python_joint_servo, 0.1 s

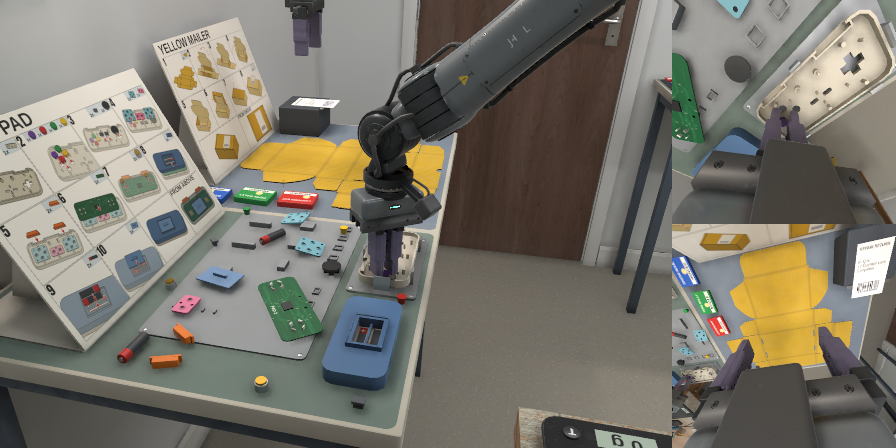R joints -9 -7 13 111 -25 -102 10, 370 -268 257, 0 0 -100, 0 -100 0, 94. L joints -38 12 -14 92 -1 -52 -36, 113 227 28, 0 0 -100, -82 -57 0, 13. Torso joints 743. Base. Camera 9 964 470, 21 -87 -45, -97 -24 0
right.servo_j([-0.149, -0.130, 0.233, 1.940, -0.440, -1.785, 0.181])
right.gripper.move(0.094)
left.servo_j([-0.661, 0.217, -0.250, 1.605, -0.017, -0.914, -0.620])
left.gripper.move(0.013)
torso.move(0.743)
base.move(0.000, 0.000, 0.000)

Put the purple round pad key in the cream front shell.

left.servo_j([-0.656, 0.216, -0.251, 1.594, -0.017, -0.907, -0.621])
left.gripper.move(0.010)
